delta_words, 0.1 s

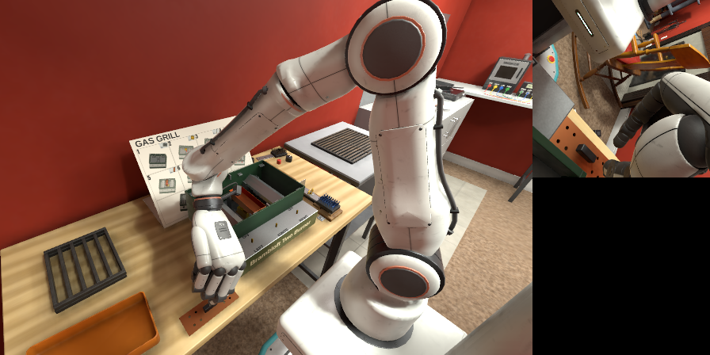R -96 543 310, -32 90 -28, 67 0 -74, 8, tips 21 45 176, 22 87 178, 9 62 105, -14 57 94, -31 56 84. Base. Camera 1401, 4 57 82, 100 -7 0

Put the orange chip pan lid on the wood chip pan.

R right 1 down 9 open 1t500500500i500501500m500500500r500500500l500499500 B500500500
